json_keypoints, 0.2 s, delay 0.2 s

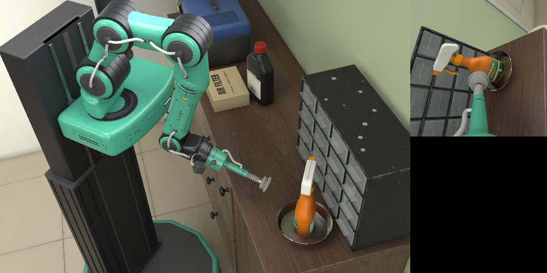R 462 87 159, 89 20 -42, -26 -55 -80, 40. Camera 833 -687 1185, -42 58 -70, 85 51 -8
{"arm": {"points": [355.8, 63.9, 209.8, 469.8, 103.8, 183.2, 454.3, 70.9, 135.4]}}

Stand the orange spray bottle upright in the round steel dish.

{"arm": {"points": [350.9, 61.9, 222.6, 463.4, 102.3, 190.7, 446.1, 68.9, 143.9]}}
